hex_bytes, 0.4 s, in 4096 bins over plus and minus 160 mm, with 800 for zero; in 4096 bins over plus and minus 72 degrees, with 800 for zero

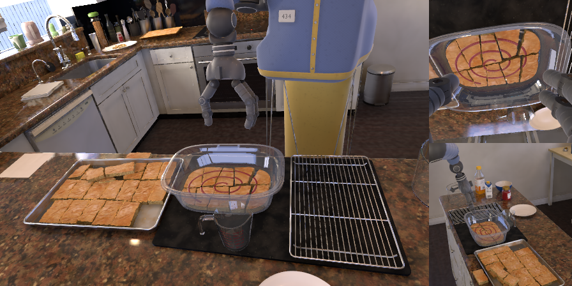R -20 394 704, -6 96 -27, 92 -5 -40, 109, tips 0 -66 177, 15 65 178, -15 65 178. Base. Camera 615, -9 55 83, 99 15 0

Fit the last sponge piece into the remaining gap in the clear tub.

79F74B5F98017C77FD479800800800800800800800800800800800800
